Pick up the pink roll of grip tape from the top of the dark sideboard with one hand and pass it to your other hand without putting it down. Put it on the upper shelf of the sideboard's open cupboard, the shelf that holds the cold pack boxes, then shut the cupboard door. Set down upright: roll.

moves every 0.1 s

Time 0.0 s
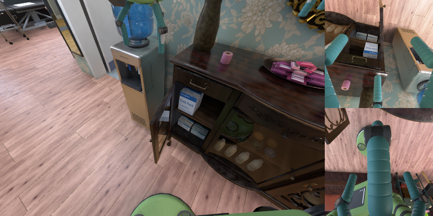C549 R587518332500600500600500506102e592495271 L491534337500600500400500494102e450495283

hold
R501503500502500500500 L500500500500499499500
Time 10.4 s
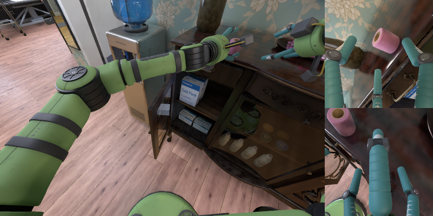C549 R596547358495560580582456538079e618566272 L561549371573512567554550432080e455548308

hold
L503502504
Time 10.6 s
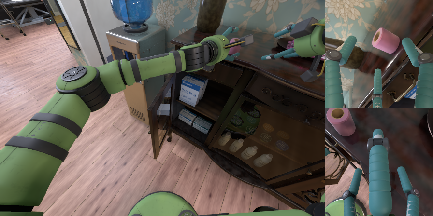C549 R596547358495560580582456538079e618566272 L561549371573512567554550432080e454548308

L508504508
L516507515
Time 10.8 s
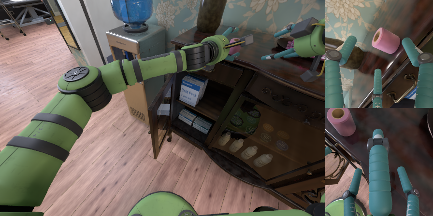C549 R596547358495560580582456538079e619566272 L562549373573512567554550432080e456548308

L522509521
R501501501 L525509525
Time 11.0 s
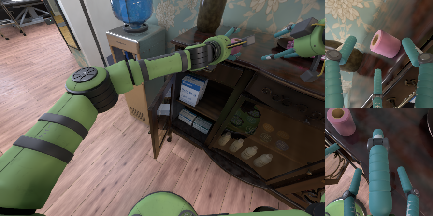C549 R596547358495560580582456538079e618566272 L565550375573512567554550432080e460548307

L525509524
L521506520
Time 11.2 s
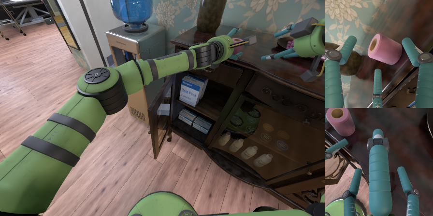C549 R596547358495560579582456538079e618566272 L569552379573512567554550432080e467547305

L516503515
hold
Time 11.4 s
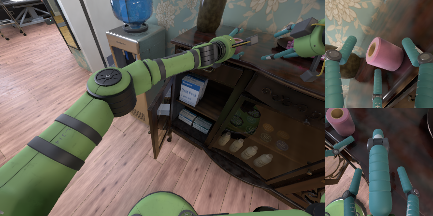C549 R596547358495560580582456538079e618566272 L572553382573512567554550432080e472546303

hold
hold
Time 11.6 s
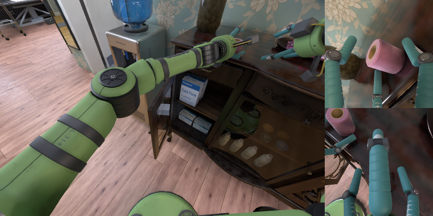C549 R596548358495560580582456538079e618566272 L573553383573512567554550432080e475546302

L500500501500500500497
hold
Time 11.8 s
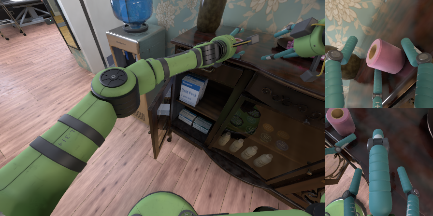C549 R596547358495560580582456538079e618566272 L573553383573512567554550432077e475546302

L501500501
L501500500
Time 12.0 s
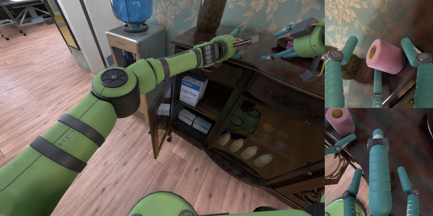C549 R596547358495560580582456538079e618566272 L573552383573512567554550432077e475546302

hold
hold
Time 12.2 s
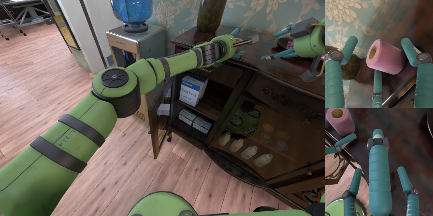C549 R596548358495560580582456538079e618566272 L573552383573512567554550432077e476545302

L500500500500500500488
hold
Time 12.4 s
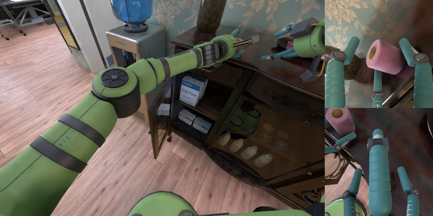C549 R596548358495560580582456538079e618566272 L573552383573512567554550432066e476546302

hold
hold
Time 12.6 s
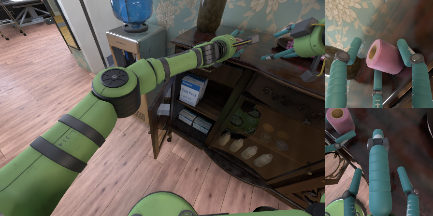C549 R596548358495560580582456538079e618566272 L573552383573512567554550432065e476546302

L500500500500500500486
hold
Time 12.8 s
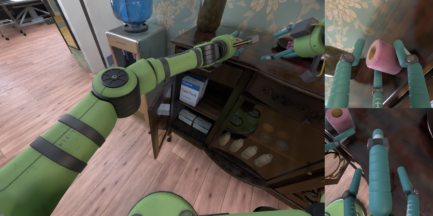C549 R596547358495560580582456538079e618566272 L573552383573512567554550432054e476545302

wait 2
L500500500500500500496
hold
L500499500
L499495499
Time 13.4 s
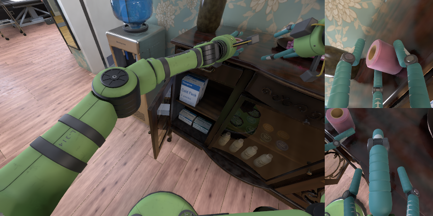C549 R596547358495560580582456538079e618566272 L573552383573512567554550432054e476545302

L497489497
R498500499 L493481492500501500500
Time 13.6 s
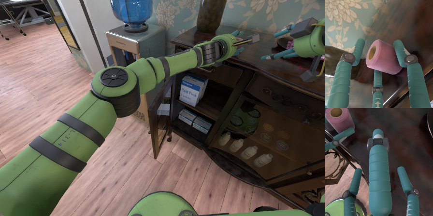C549 R596548358495560580582456538079e618566272 L573552383573512567554550432054e475545302

R494499497499499500500 L488476485500503499500
R484497492497496501500 L481480474501506499500
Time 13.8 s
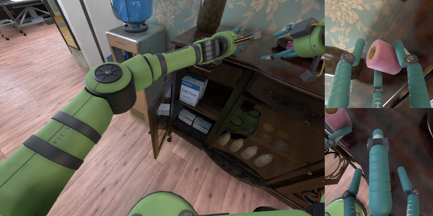C549 R595548358495561579582456538079e618566272 L571548381574512567554550432054e472543303

R472496487494493501500 L475488462501510498500
R459496483492490502500 L471503455502514499500
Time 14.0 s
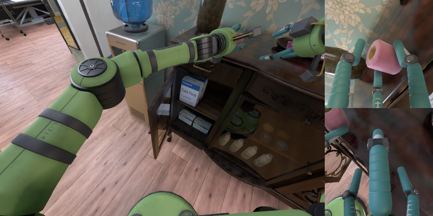C549 R592547356492562578581458541079e618566273 L568545376576511564551550430054e464542305

R450500481490488501500e491491520 L471518452501516498500
R446509484489488500500e491491519 L477535458501517500500
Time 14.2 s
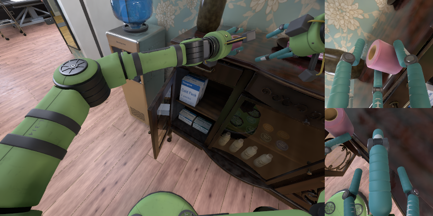C549 R585546354488566574579461548079e617565276 L564547369581510558546550427054e454544307

R446519489488489499500e491492518 L485550465500516500500
R449528495488490498500e489497518 L493559473500516501500
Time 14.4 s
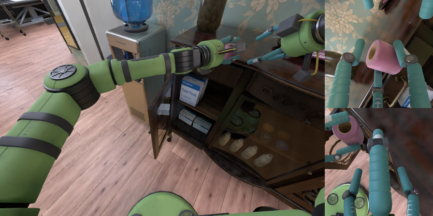C549 R577548351483570569575463555079e615563279 L561552363586510551540550423054e447548308

R454533499489491498500e489499516 L497563479499514502500
R462529501491492498500e492499512 L499555485499512502500
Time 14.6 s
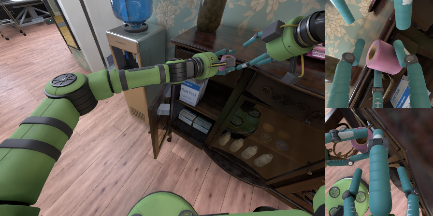C549 R569553351481574564572466561079e613563282 L560562360589510544533550420054e444554308

R472523500493494499500e494499508 L499542489499508502500
R483513500 L500525494499505501500
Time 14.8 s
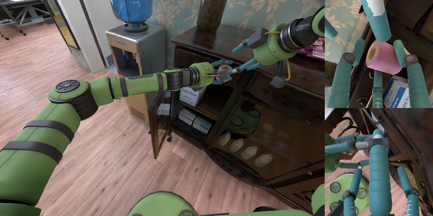C549 R564557351480577560569468565079e612562283 L560569358591511539528550418054e444558308

R492507499
hold
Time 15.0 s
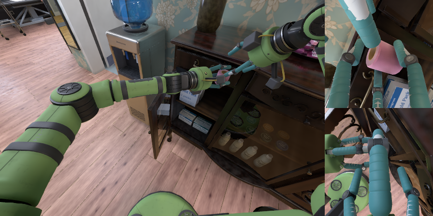C549 R562559351479578558568469566079e612563284 L560573357592512537527550418054e443559308

hold
R500500500
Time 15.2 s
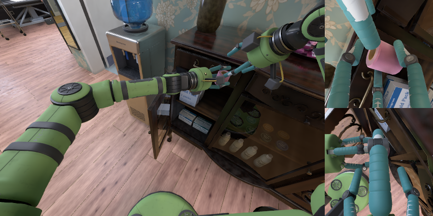C549 R562559351479578558568469566079e612563284 L560573357592512537527550417054e444559308

hold
R500500501
R499503503
R498508506
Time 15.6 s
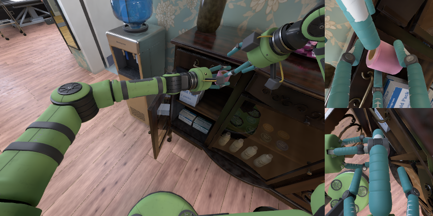C549 R562559351479578558568469566079e612563284 L560573357592512537527550417054e444559308

R496516512
R494522517
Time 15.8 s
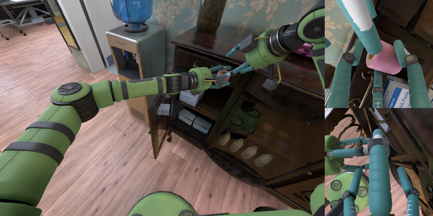C549 R562561353479578558568469566079e611564284 L560573357592512537527550417054e444559308

R493526519
R493526519
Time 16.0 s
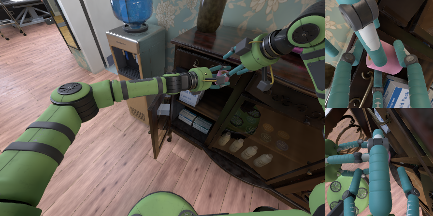C549 R560565356479578558568469566079e610565285 L560573357592512537527550417054e444559308

R494522516
R495517512
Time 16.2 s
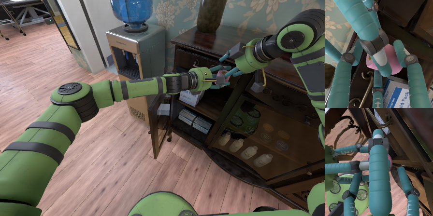C549 R559569358479578558568469566079e610567285 L560573357592512537527550417054e444559308

R497511508
hold
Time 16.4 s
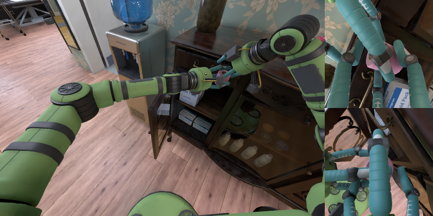C549 R559571360479578558568469566079e609568286 L560573357592512537527550417054e444559308

hold
hold
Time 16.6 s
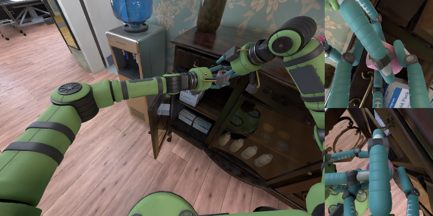C549 R559571360479578558568469566079e609569286 L560573357592512537527550417054e444559308

R500500500500500500490
hold
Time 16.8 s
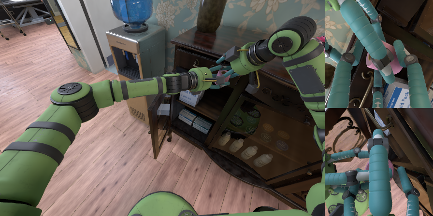C549 R559571360479578558568469566079e609569286 L560573357592512537527550417054e444559308

hold
hold
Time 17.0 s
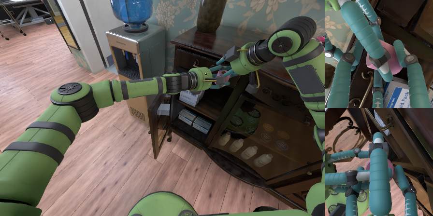C549 R559571360479578558568469566069e609569286 L560573357592512537527550417054e444559308

R500500500500500500485
hold
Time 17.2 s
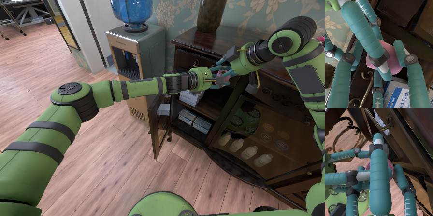C549 R559571360479578558568469566059e609569286 L560573357592512537527550417054e444559308

hold
hold
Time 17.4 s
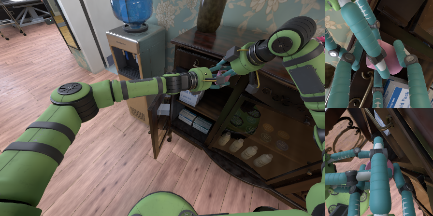C549 R559571360479578558568469566055e609569286 L560573357592512537527550417054e444559308

R500500500500500500495
hold
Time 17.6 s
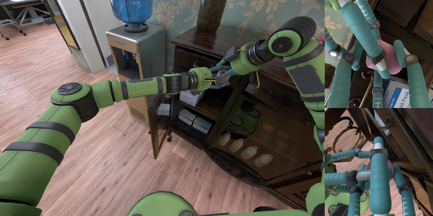C549 R559571360479578558568469566054e609569286 L560573357592512537527550417054e444559308

hold
hold
L500500499500500500510
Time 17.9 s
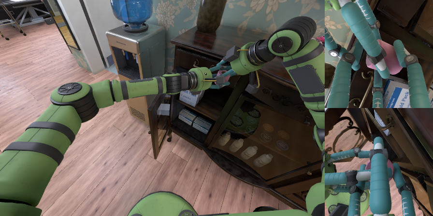C549 R559571360479578558568469566054e609569286 L560573357592512537527550417054e444559308

L500500499500500500506
hold
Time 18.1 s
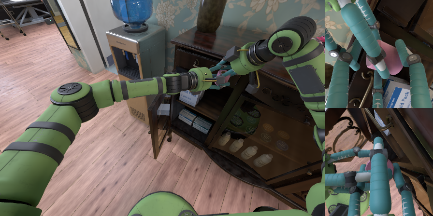C549 R559571360479578558568469566054e609569286 L560573357592512537526550417064e443559308

hold
L500501501500500500511
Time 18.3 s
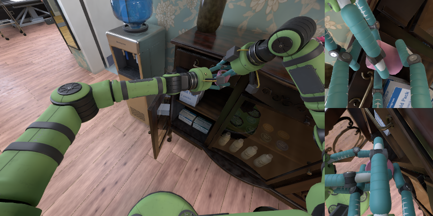C549 R559571360479578558568469566054e609569286 L560573357592512537527550417060e443559308

hold
hold
